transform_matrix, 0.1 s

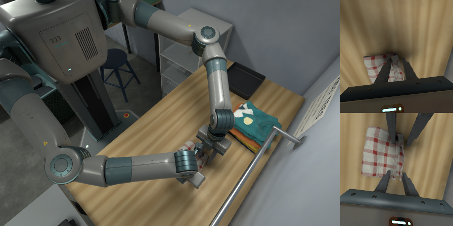R 732 0 811, 2 17 -98, 100 0 2, 43. L 731 117 813, 3 -17 -98, 100 1 3, 40. Base. Camera 823 -219 1608, -39 42 -82, 74 67 0
right matrix: -0.004 1.000 0.024 0.732 0.985 0.000 0.174 0.000 0.174 0.024 -0.984 0.811; gripper: 0.043
left matrix: -0.004 1.000 0.028 0.731 0.985 0.009 -0.172 0.117 -0.172 0.027 -0.985 0.813; gripper: 0.040
base: 0.000 0.000 0.000

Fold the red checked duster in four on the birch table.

right matrix: -0.002 1.000 0.020 0.733 0.984 -0.001 0.178 0.000 0.178 0.020 -0.984 0.803
left matrix: -0.005 1.000 0.021 0.732 0.984 0.009 -0.178 0.118 -0.178 0.019 -0.984 0.807
base: 0.000 0.000 -0.001
